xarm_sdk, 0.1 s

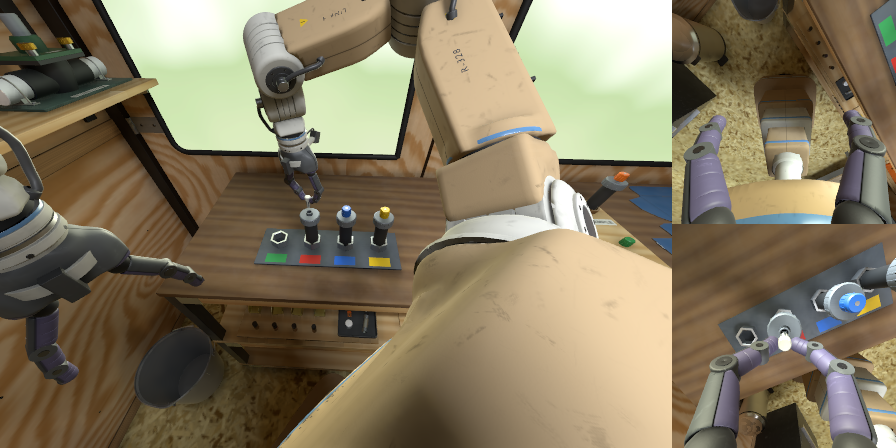R 409 -372 190, 1 -14 -99, -99 -13 0, 10, tips 0 -13 146, 0 14 146. L 347 -2 253, 0 0 -100, 0 -100 0, 126, tips 0 75 146, 0 -74 147. Base. Head -52 45. Camera 78 -66 542, 43 -56 -71, -79 -62 0
right.set_servo_cartesian([408.6, -371.5, 189.7, 179.7, -8.0, -82.2])
right.set_gripper_position(67)
right.move_thumb(0.0, -12.7, 145.6)
right.move_index(0.0, 13.7, 146.2)
left.set_servo_cartesian([347.0, -1.7, 252.8, -179.9, 0.1, 0.0])
left.set_gripper_position(850)
left.move_thumb(0.0, 74.6, 146.0)
left.move_index(0.0, -74.0, 146.6)
base.move(0.0, 0.0, 0.0)
head.move(-52.0, 45.0)

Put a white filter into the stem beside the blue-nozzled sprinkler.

right.set_servo_cartesian([408.1, -370.3, 170.0, 179.5, -8.6, -82.2])
right.set_gripper_position(0)
right.move_thumb(0.0, -3.6, 141.3)
right.move_index(0.0, -1.1, 140.3)
left.set_servo_cartesian([347.1, -1.6, 252.8, -179.9, 0.0, 0.0])
base.move(0.1, 0.0, 0.0)
